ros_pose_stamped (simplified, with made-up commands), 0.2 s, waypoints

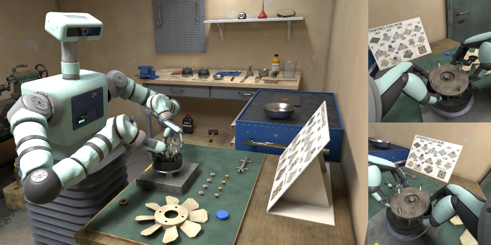R 435 -38 120, -1 53 -85, 100 3 1, 25, tips 12 13 104, 13 64 106, 5 36 61. L 432 40 119, 1 -53 -85, -100 -3 0, 27, tips 12 -12 104, 13 -65 105, 5 -37 61. Base. Camera 885 -912 583, -37 87 -32, 93 37 -4
right_pose: {position: {x: 0.4346, y: -0.0385, z: 0.1200}, orientation: {x: -0.668, y: -0.690, z: -0.196, w: 0.197}}
right_gripper: {position: 0.0245}
right_thumb: {thumb_x: 0.0121, thumb_y: 0.0129, thumb_z: 0.1042}
right_index: {index_x: 0.0127, index_y: 0.0635, index_z: 0.1056}
right_middle: {middle_x: 0.0053, middle_y: 0.0364, middle_z: 0.0611}
left_pose: {position: {x: 0.4323, y: 0.0401, z: 0.1193}, orientation: {x: 0.689, y: -0.671, z: 0.197, w: 0.192}}
left_gripper: {position: 0.0265}
left_thumb: {thumb_x: 0.0124, thumb_y: -0.0118, thumb_z: 0.1042}
left_index: {index_x: 0.0126, index_y: -0.0651, index_z: 0.1051}
left_middle: {middle_x: 0.0051, middle_y: -0.0366, middle_z: 0.0612}
base: {forward: 0.0000, left: 0.0000, turn_left: 0.000}

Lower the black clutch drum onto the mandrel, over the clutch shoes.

right_pose: {position: {x: 0.4350, y: -0.0480, z: 0.1275}, orientation: {x: -0.668, y: -0.690, z: -0.196, w: 0.197}}
right_gripper: {position: 0.0274}
right_thumb: {thumb_x: 0.0131, thumb_y: 0.0109, thumb_z: 0.1042}
right_index: {index_x: 0.0127, index_y: 0.0675, index_z: 0.1056}
right_middle: {middle_x: 0.0053, middle_y: 0.0364, middle_z: 0.0621}
left_pose: {position: {x: 0.4324, y: 0.0507, z: 0.1258}, orientation: {x: 0.689, y: -0.671, z: 0.196, w: 0.191}}
left_gripper: {position: 0.0279}
left_thumb: {thumb_x: 0.0114, thumb_y: -0.0108, thumb_z: 0.1042}
left_index: {index_x: 0.0126, index_y: -0.0671, index_z: 0.1051}
left_middle: {middle_x: 0.0051, middle_y: -0.0367, middle_z: 0.0604}
